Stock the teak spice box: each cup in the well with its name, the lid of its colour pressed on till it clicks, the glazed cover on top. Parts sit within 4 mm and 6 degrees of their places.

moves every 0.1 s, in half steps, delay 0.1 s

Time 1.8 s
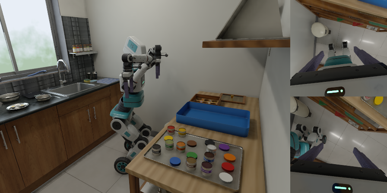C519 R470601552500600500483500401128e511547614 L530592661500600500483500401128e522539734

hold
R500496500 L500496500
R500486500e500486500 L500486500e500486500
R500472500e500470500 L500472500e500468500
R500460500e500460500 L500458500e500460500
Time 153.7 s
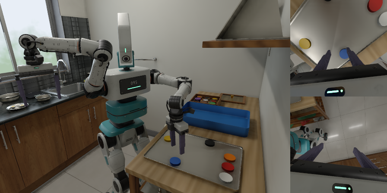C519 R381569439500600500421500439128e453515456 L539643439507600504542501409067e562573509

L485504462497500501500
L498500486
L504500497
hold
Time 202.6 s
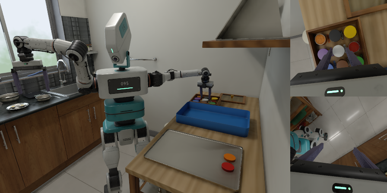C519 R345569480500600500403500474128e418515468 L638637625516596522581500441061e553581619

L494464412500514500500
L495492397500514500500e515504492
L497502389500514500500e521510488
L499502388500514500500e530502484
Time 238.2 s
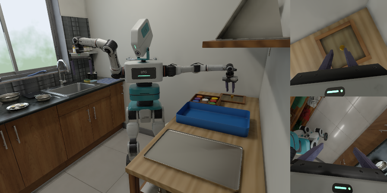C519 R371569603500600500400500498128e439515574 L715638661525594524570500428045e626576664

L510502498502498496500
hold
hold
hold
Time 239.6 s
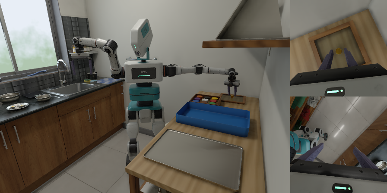C519 R371569603500600500400500498128e439515574 L717646660527593527571500430045e627578662

L498510499
L500502500
hold
hold
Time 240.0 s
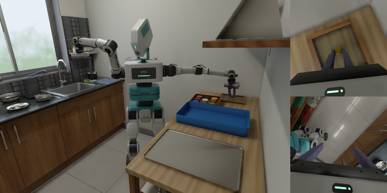C519 R371569603500600500400500498128e439515574 L717650660527593527571500430028e627579662

hold
hold
L500470500e501496503
L500438500e499486506
L499418502
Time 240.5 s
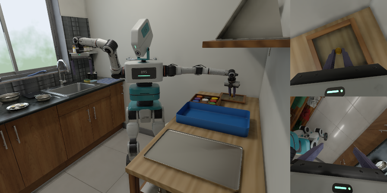C519 R371569603500600500400500498128e439515574 L717646660526593526571500430028e627579662

L494410499
L475420488
L451438478
L426468470e467500557
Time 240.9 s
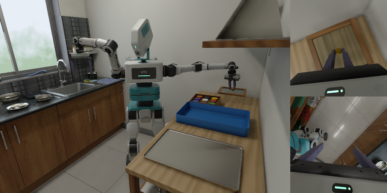C519 R371569603500600500400500498128e439515574 L713629658527593527571500430028e626573665

Re499502502 L409492464500498500500e463514557
L402504458e462516550
L399506457
L399508457
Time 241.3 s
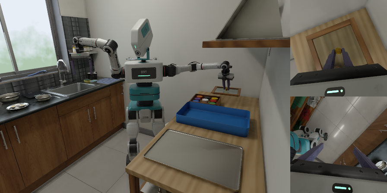C519 R371569603500600500400500498128e439514574 L694627650528592527572499431028e618574677

L399506457
L399506457e480486523
L401506458499498502500e482472518
L399504457e488470512
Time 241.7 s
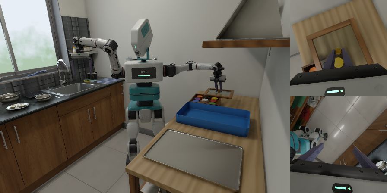C519 R371569603500600500400500498128e439514574 L672629641527592527572499431028e612573684

L399504457e492466507
L399506457e497466501
L401506458e504462491
L411504463e509466487
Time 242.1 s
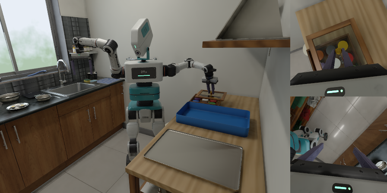C519 R371569603500600500400500498128e439515574 L648630630527592527573499431028e610563684

L429504472
L459502484
L487500494499498502500
L498498499
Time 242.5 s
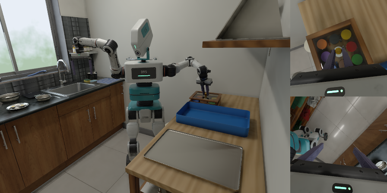C519 R371569603500600500400500498128e439514574 L639631627526592527573499432028e612561682

L498498499
hold
L492504498499500502500
L489512499500500504500
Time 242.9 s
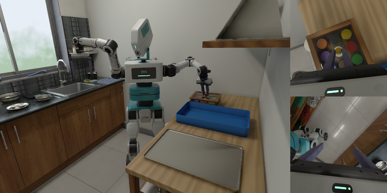C519 R371569603500600500400500498128e439514574 L638631626526593527573499432028e612561683

L493512501
L498508499
L504502500
L510498503
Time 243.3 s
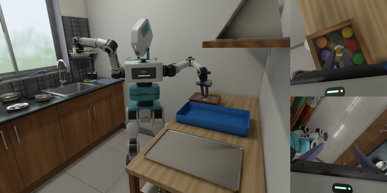C519 R371569603500600500400500498128e439514574 L637634626524593527573501432028e612561682

L508500502
L502504501500500496500
L498506499501500494500
L497508501502500496513
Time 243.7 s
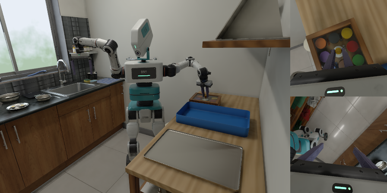C519 R371569603500600500400500498128e439514574 L639635627526593527573499432028e612561682

L498504499
L498504499
hold
hold
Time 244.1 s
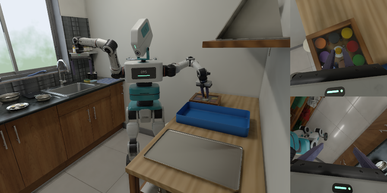C519 R371569603500600500400500498128e439514574 L638636627527592528573499432040e613561682

hold
hold
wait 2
L497468501
L497434501
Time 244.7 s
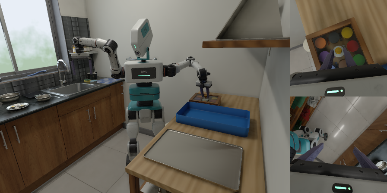C519 R371569603500600500400500498128e439515574 L638635627527592528573499432041e613561682

L499412502e488474507
L502404501500500500540e488466501
L500412500e492470498
L500428500e488460496
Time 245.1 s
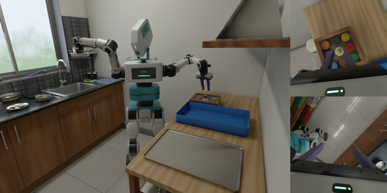C519 R371569603500600500400500498128e439515574 L638614627527592527573499432055e610554683

L500460500e491466496
L500488500
hold
hold
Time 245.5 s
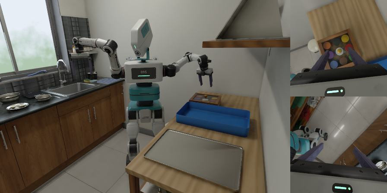C519 R371569603500600500400500498128e439515574 L638609627527592527573499432081e609550682

hold
hold
hold
hold
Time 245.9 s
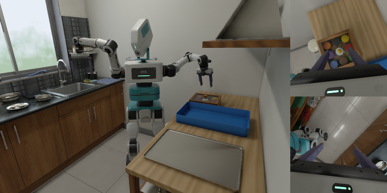C519 R371569603500600500400500498128e439515574 L638609627527592527573499432081e609550682

hold
hold
hold
hold
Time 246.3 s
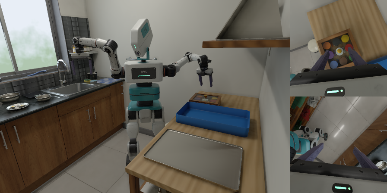C519 R371569603500600500400500498128e439515574 L638609627527592527573499432081e609550682

done
